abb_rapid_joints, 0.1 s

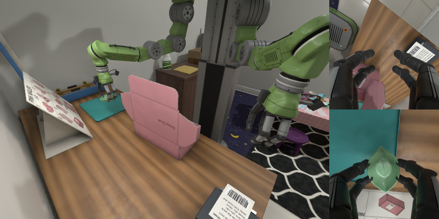R joints 11 15 57 32 45 -127 -58, 617 -294 889, 2 0 -100, -5 100 0, 49, tips 19 -34 146, 18 31 146, -18 32 146, -18 -32 146. L joints 35 1 87 25 67 -147 -121, 505 440 990, 7 -10 -99, 85 52 1, 37, tips 18 26 146, 18 -27 146, -18 -27 147, -18 26 146. Torso joints 708. Base. Camera 929 478 1287, -60 -60 -54, -70 71 -1
T_ROB_R: MoveAbsJ [10.6,14.6,57.1,32.0,45.3,-127.0,-58.5], vmax, fine, tool0;
T_ROB_R: g_MoveTo 49.1;
T_ROB_R: Set_thumb [18.6,-34.1,146.2];
T_ROB_R: Set_index [18.4,31.0,146.3];
T_ROB_R: Set_middle [-18.4,32.5,146.3];
T_ROB_R: Set_ring [-18.4,-32.5,146.2];
T_ROB_L: MoveAbsJ [34.9,1.1,87.5,24.9,67.4,-147.1,-120.9], vmax, fine, tool0;
T_ROB_L: g_MoveTo 36.8;
T_ROB_L: Set_thumb [18.3,26.2,146.4];
T_ROB_L: Set_index [18.4,-26.5,146.2];
T_ROB_L: Set_middle [-18.4,-26.8,146.9];
T_ROB_L: Set_ring [-18.4,25.9,146.1];
Set_torso [708.5];
Set_base [0.0,0.0,0.0];

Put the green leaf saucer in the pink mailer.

T_ROB_R: MoveAbsJ [8.2,7.9,65.1,32.1,47.2,-129.1,-46.1], vmax, fine, tool0;
T_ROB_R: g_MoveTo 34.3;
T_ROB_R: Set_thumb [18.5,-25.2,144.5];
T_ROB_R: Set_index [18.4,18.6,144.0];
T_ROB_R: Set_middle [-18.4,20.1,144.1];
T_ROB_R: Set_ring [-18.4,-19.4,143.6];
T_ROB_L: MoveAbsJ [34.9,1.1,87.4,24.9,67.4,-147.1,-120.9], vmax, fine, tool0;
T_ROB_L: g_MoveTo 37.2;
T_ROB_L: Set_thumb [18.3,26.5,146.5];
T_ROB_L: Set_index [18.4,-26.8,146.2];
T_ROB_L: Set_middle [-18.4,-26.7,147.0];
T_ROB_L: Set_ring [-18.4,26.2,146.2];
Set_base [-0.1,-0.1,0.0];
